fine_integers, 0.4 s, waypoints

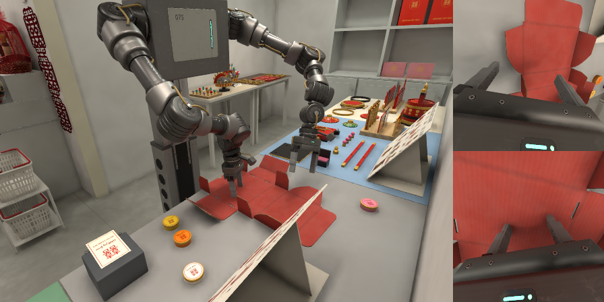R 347 -26 17, 13 2 -99, 42 -91 3, 70. L 535 136 108, 13 -38 -92, -21 -91 35, 110. Base. Camera 918 -626 577, -65 63 -43, 71 71 -4
34653,-2582,1687,30565,6722,2062,6978,53528,13568,10761,27428,-2558,2436,11000,0,0,0

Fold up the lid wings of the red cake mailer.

34686,-2633,746,30322,6619,2159,7049,57746,13733,5385,26798,-692,2368,11000,-2,0,0
